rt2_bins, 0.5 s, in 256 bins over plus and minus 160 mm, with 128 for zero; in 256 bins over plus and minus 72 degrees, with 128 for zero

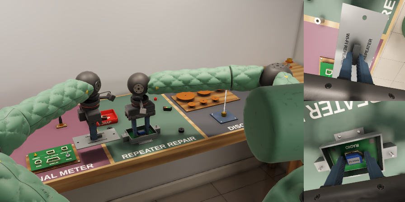R 836 -243 808, 0 0 -100, 29 96 0, 41. L 855 -40 866, 0 0 -100, -96 29 0, 11. Camera -88 461 1560, 68 -56 -47, -64 -76 -2

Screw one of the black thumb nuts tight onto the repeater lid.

0 127 127 143 128 128 142 170 128 128 128 128 128 128 255
